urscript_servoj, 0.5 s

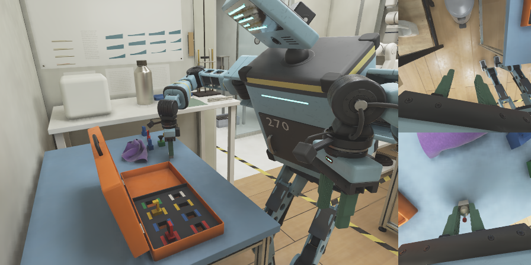R joints 80 94 -72 126 81 -74 63, 335 -448 829, -1 0 -100, -49 -87 1, 20. L joints 129 65 -88 121 100 -98 27, 421 302 998, 0 0 -100, -50 -87 0, 44. Torso joints 396. Base. Camera 832 462 1293, -55 -76 -34, -80 59 -3
servoj([1.4018, 1.6369, -1.2517, 2.1954, 1.4057, -1.2854, 1.1017]) # right
rq_move(209) # right
servoj([2.2511, 1.1333, -1.5435, 2.1156, 1.7481, -1.7021, 0.4718]) # left
rq_move(153) # left
set_torso([0.396])
set_base([0.000, 0.000, 0.0000])

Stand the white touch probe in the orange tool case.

servoj([1.4553, 1.6684, -1.1650, 2.2236, 1.4985, -1.3917, 1.0588]) # right
rq_move(228) # right
